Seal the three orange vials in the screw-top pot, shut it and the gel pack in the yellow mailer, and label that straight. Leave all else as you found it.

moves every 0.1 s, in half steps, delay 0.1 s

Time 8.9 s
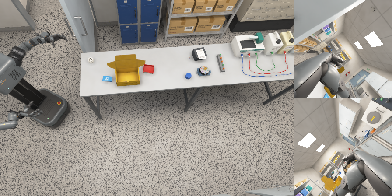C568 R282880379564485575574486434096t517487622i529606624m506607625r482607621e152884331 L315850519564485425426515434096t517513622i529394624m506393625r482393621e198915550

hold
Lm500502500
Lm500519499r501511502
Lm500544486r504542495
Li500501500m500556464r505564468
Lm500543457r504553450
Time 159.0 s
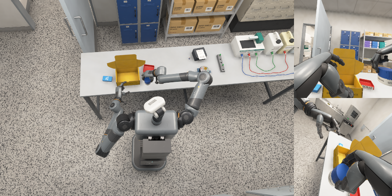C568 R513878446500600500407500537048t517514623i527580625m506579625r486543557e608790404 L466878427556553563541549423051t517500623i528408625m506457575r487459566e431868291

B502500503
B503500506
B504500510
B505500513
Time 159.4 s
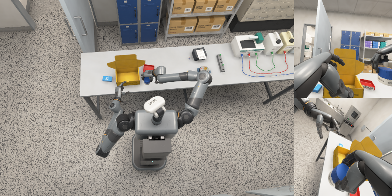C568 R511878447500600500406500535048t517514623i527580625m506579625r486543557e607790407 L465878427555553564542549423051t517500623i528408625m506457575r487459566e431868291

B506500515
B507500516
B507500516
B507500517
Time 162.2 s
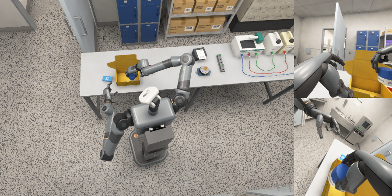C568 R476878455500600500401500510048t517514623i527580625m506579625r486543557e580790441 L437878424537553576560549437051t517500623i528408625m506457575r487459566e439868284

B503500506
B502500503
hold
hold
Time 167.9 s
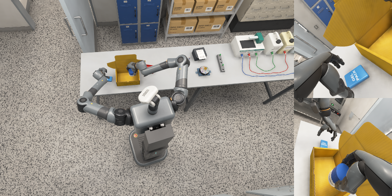C568 R476894476500600500421500562048t517515623i527580625m506579625r486543557e577808448 L413912474500600500496500400080t517502624i528405625m506405625r487459566e396830367

Ri499477496m499479494
Ri499477496m499479494
R499512498t504543486i499477496m499479494
R497536499500502500500i499477495m499479494
R497562499
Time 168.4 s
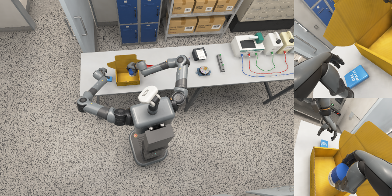C568 R475896476500600500421500562048t517515623i527580625m506579625r486543557e577809448 L413912474500600500496500400080t517502624i528405625m506405625r487459566e396830367

R499580498
R502584499i499477496m499479494e489560504
R501574497t505542486i499478496m499479494e489550500
R499554498i499478495m499479494
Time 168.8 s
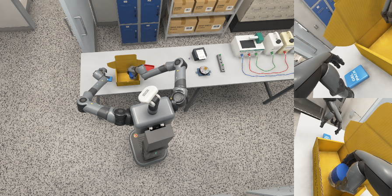C568 R475914476500600500422500562048t516515623i527580625m506580625r486543557e573823450 L413912475500600500496500400080t517502624i528405625m506405625r487459566e396831366

R499536498i499477495m499479494
R500526500i499477495m499479494
R500522500i499478496m499479494
R500516500t502523496i500488499m499489498
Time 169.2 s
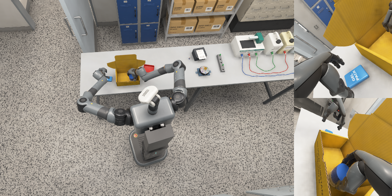C568 R475921476500600500422500562048t516515623i527580625m506580625r486543557e573829449 L413912474500600500496500400080t517502624i528405625m506405625r487459566e396831367

Rt501500500i500499500m500499500
Rt500499500i500501500m500501500
Rt500499500i500502500m500502500
Rt500499500i500502500m500502500
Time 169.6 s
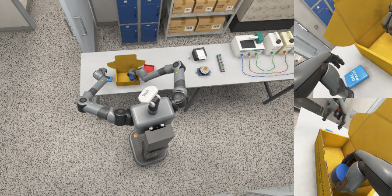C568 R475922476500600500422500562053t517511624i527581625m506581625r486543557e573830449 L413912474500600500496500400080t517502624i528405625m506405625r487459566e396831367

Rt500499500i500503500m500503500
Rt500492499i501508500m500508500r500499504
Rt500494500i501507500m500506500r500499505
Rt500497500i500503500m500502500r500499505
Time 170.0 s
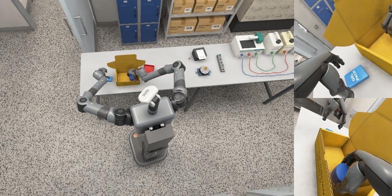C568 R475922476500600500422500562065t516506623i527588625m506587625r487542560e573830449 L413912474500600500496500400080t517502624i528405625m506405625r487459566e396831367

Ri500498500r500499505
Rt500502500r500499505
Ri500498500r500499504
hold
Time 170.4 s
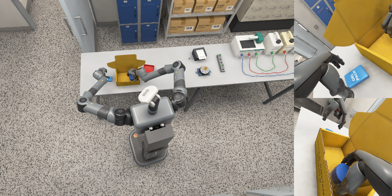C568 R475922476500600500422500562064t517506623i527587625m506587625r487541565e572830449 L413912475500600500496500400080t517502624i528405625m506405625r487459566e396830367

hold
R500470500 L508518504500502500500t500501500
R500440500 L515538507500504500500t500496500i500502500m500502500
R501416502e511432502 L519548510t500499500
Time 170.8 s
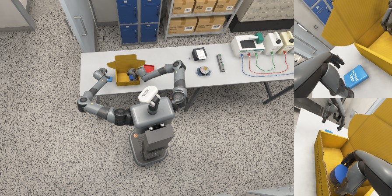C568 R475916476500600500422500562063t516507623i527586625m506586625r487541566e574825449 L414916475500600500494500400080t517502624i528406625m506405625r487459566e397833368

R503410501t500504501i500498500m500497500e510424498 L517546511500504500500t500499500
R506414500500502500500t500509500i499493499m500491499 L513542506t500494501i500504501m500504500r500500498
R517430494499504503500t500512500i499489500m500488500 L507536502t500499500i500501500m500501500r500501500
R551444488496508508500t500510500i499488500m500488500 L503530501t500495500i500503500m500503500r500500499
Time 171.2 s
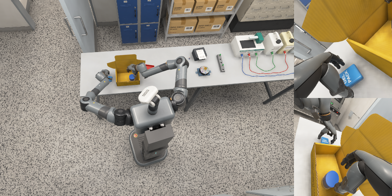C568 R477898476499600500423499564049t517514624i527580624m506579625r487541566e578812448 L417925477500600500493500400072t517497625i528409625m506409625r487459565e399839371

R586458483494512513500t500510500i499489500m500493500 L502528499t500503499i500500499m500502500r500500501
R608472492492518518500t500504500i500495500m500494500e620492460 L502518499t500497499i500505500m500508500r500500501
R612480503491522521500t500503500i500496500 Lt500492500i499510500m500512500
R607490518489524523500t500499500i500499500m500499500 Lt500489500i499512500m500512500
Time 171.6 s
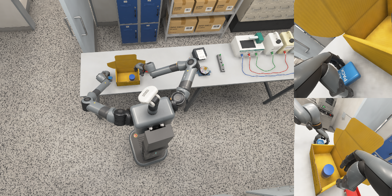C568 R494891474488599497430494571032t517522624i526571625m506571625r487541566e596810443 L417929477500600500493500400068t517497624i527412625m506413625r487460566e400842372

R596496529490524525500t501504499i500497499m500498499 Lt500489500i499512500m500511500
R580502537490526525500t500502500i500499500m500499500 Lt500490500i500505500m500502500
R566502540490526525500t500504500i500498500m500498500 Lt500500499i500501500
R554502536492526524500t500507499i500497500m500496499r500500498 L500500500t500495500i500502500m500503499r500500499
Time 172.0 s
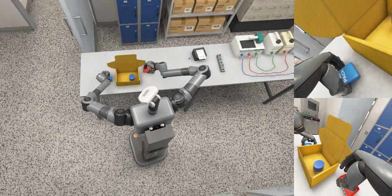C568 R514890481466594494449487585028t517524624i525569624m506569625r487541566e619814428 L417929477500600500493500400052t517489624i526421625m506421625r487460567e400842372

R542500532492528524500t500501500i500501500m500501500r500500501 Lt501490499i500505499m500507498r500500497
R530496529493528526500t500498500m500501500r500500501 Lt501487499i500506499
R520494527493528526500i500502500 Lt501485499i499507499m500508498r500500497
R512496527493528526500 Lr500500497
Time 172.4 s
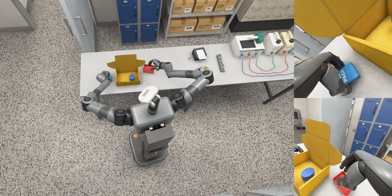C568 R520889487450587497467484593026t517526623i526569624m506568624r487540567e624819424 L417929477500600500493500400051t517489624i526422625m506422624r487460564e400842372

R504496533493526526500 Lm500508499r500500497
R494500543492526524500e496548501 Lr500500497
R488504547494526524500e488550509
R488508547495522521500 Lm500508498r500499497
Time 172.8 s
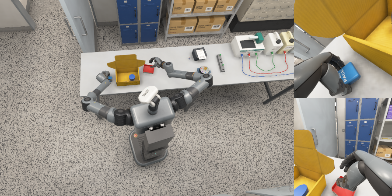C568 R520888497434575505492486599028t517524623i526569624m506569624r487541567e625831422 L417929477500600500493500400050t517489624i526422625m506422625r487460560e400841372

R489508540495518517500
R494504524
Lr500499498
hold
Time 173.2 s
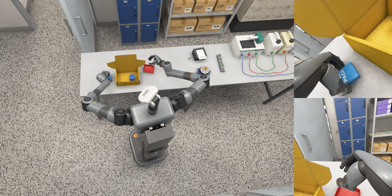C568 R518890503429570509501488599028t517524623i526569624m506569624r487541567e623837423 L417929477500600500493500400050t517489624i526422625m506422625r487459558e400842372

hold
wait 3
L498500501
hold
hold
